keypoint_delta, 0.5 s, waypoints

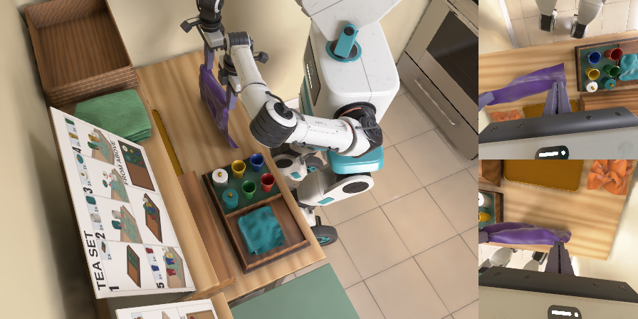R -81 996 942, -7 100 -3, -40 0 92, 2. L -3 996 769, -6 100 -3, 41 0 -91, 2. Base. Camera 1230, 2 87 49, 100 -3 0

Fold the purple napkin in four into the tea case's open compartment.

R500500500498500504502500496 L499500499501500506505499498 B500500500
